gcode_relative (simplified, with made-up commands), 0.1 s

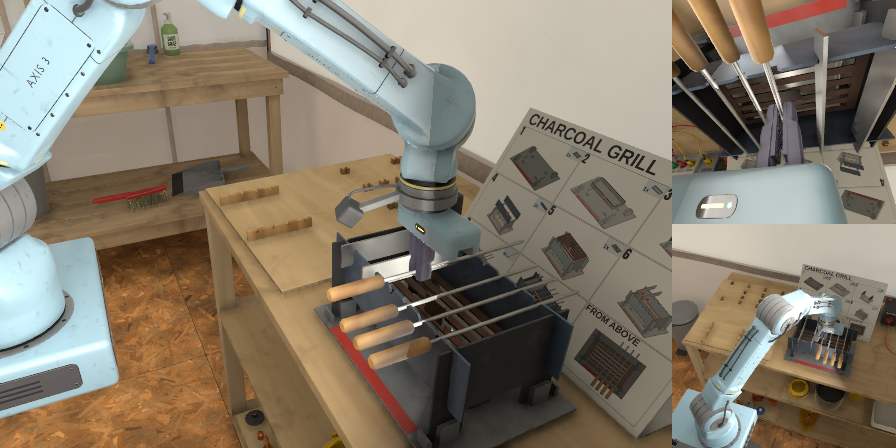R 544 -288 157, 0 0 -100, 0 100 0, 3. Base. Camera 209 -739 510, 39 79 -47, 90 -44 1

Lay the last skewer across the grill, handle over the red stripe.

G91 G1 X0.0 Y0.0 Z-4.0 A0.0 B0.0 C0.0 S0.0
